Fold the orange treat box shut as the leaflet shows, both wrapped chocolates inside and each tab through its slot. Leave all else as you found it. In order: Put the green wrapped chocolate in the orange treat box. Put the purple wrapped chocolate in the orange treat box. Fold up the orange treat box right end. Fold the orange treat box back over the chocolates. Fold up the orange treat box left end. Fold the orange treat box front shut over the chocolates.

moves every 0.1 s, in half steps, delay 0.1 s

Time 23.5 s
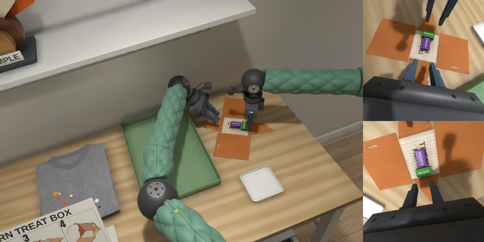C548 R544750468499600501523499597030e668694438 L509751478565574485477500403030e461702359

R591514466499500499500e581514493 L524492493
R578514471 L544490487
R561518476 L544502487
R543522483 L531520492
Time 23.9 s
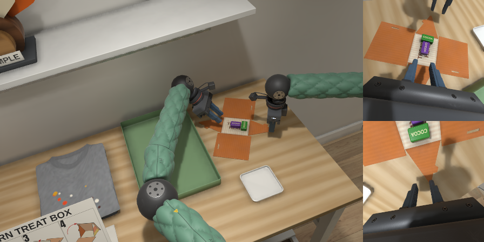C548 R563753461499600501523500597030e688695437 L514750477565575485477500403030e461701359

R521516490 L517518494
hold
R500496497
L499496496
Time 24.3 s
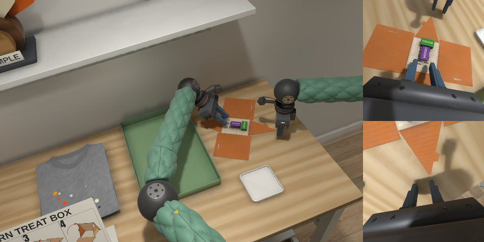C548 R569756459500600500523500597030e694697436 L518753476565575485477500403030e461703359

hold
hold
R499498499 L500498497
R497498497 L497498497
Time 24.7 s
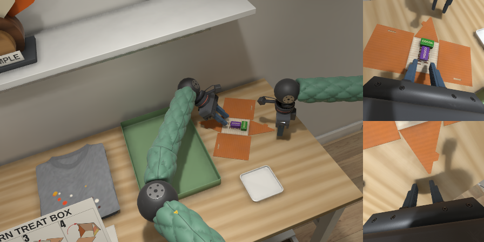C548 R569756459500600500523500597030e694697436 L518753476565575485477500403030e461703359

L497498497
hold
hold
R499518499 L503514497
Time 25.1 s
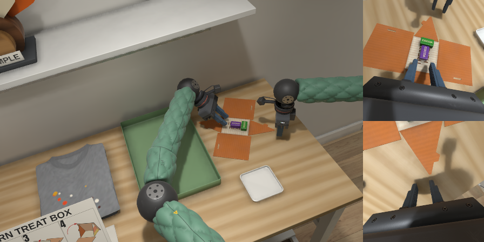C548 R569756459500600500523500597030e693697436 L518753476565574485477500403030e460703359

R497536497 L503530497
R496530499 L501530499
R494510500 L500518497e518516518
R492504500 L500508497
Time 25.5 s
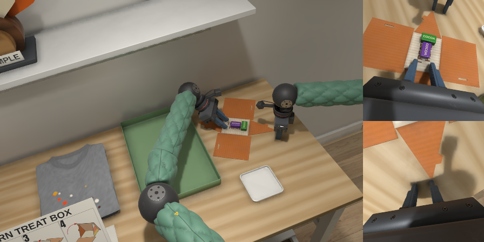C548 R568761459500600500523500597030e693700436 L518759476565574485477500403030e461706359

R487504501 L500508497
R487504501
R490502501
R492498500
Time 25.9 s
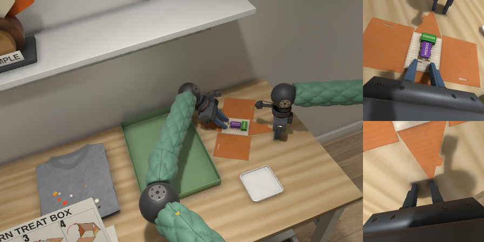C548 R567761459500600500523500597030e691700436 L518759476565574485477500403030e461706359

R492492500 L500508497
R492484500e483496503
R492476500501500504500e490490501
R490466499504498516500e514502497
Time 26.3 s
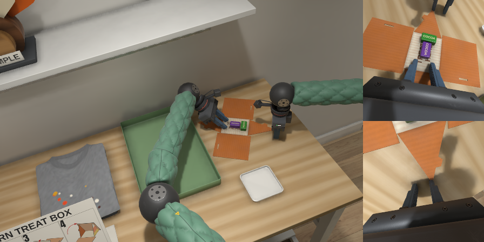C548 R566761459501600500523500597030e690699436 L518759476565574485477500403030e461706359

R487460499507498527500e531512494
R489462500508500531500e535518493
R486458503507500533500e533516493
R479462504507500533500
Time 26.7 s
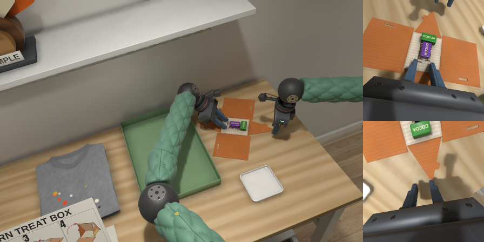C548 R563753459482598505523500597030e697699435 L517759476565574485477500403030e461706359

R472464506508500531500
R466472505506500528500
R465472507504502524500
R472482506501514513500
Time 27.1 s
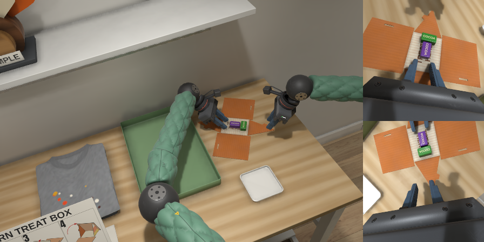C548 R557746461461592509523501597030e703703434 L517759476565574485477500403030e461706359

R482492504496528501500
R487494504493534496500
R489494506493534493500e466486508
R489494506493534493500
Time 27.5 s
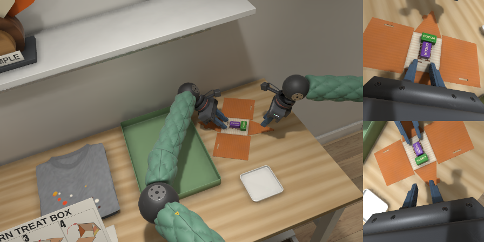C548 R553744463462591514543504590030e699702435 L517759476565574485477500403030e461706359

R489492506493534493500
R489494503494534494500
R489494503496534496500
R490494504497536494500
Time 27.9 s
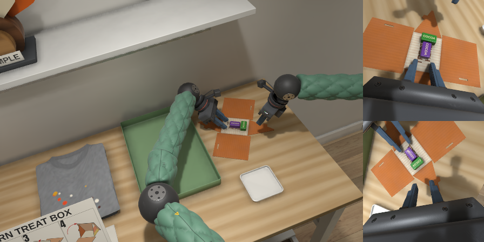C548 R551744464470594518562505578030e692698436 L517759476565574485477500403030e461706359

R489496503497534494500e456490507
R489496503499534496500e460490505
R489496503499534496500e460496505
R489496503499534496500e455496505
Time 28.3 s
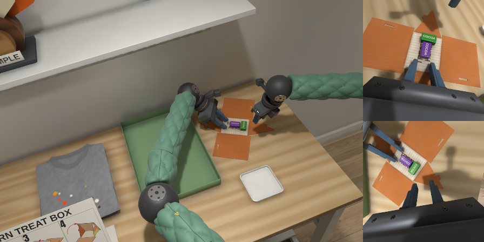C548 R548743465480595523583504556030e685695437 L517759476565574485477500403030e461706359

R490496504500534497500
R490496504501534499500
R491496506503534497500
R490498504503534497500
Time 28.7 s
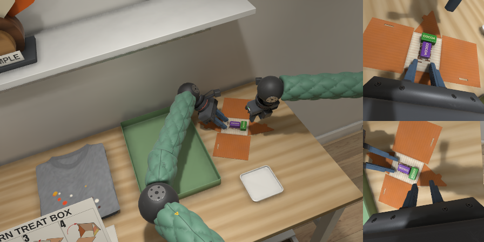C548 R546743467488596527594502533030e679693438 L517759476565574485477500403030e461706359

R489498506503534497500
R491498506504534499500e462496501
R491498506504534499500
R493496507506532500500
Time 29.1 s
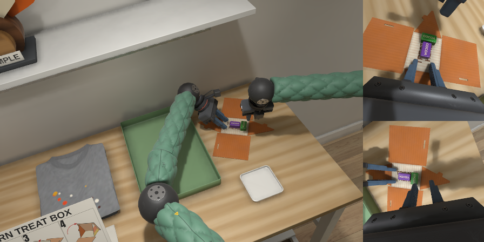C548 R544743468498595531600500507030e671691438 L517759476565574485477500403030e461706359

R493498507507532499500
R493502510507532499500
R491506511508530500500
R494504508506518500500
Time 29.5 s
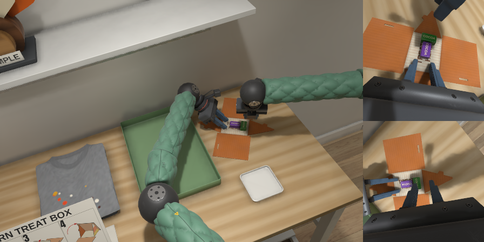C548 R541744470507593535598499483030e664690438 L517759476565574485477500403030e461706359

hold
hold
hold
hold
R513494496
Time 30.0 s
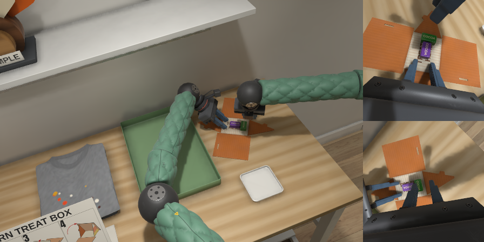C548 R541744471509593536597500477030e662690438 L517759476565574485477500403030e461706359

R523490494e514498500
R527488493496490499500
R527490493492480494500
R527492490492474491500
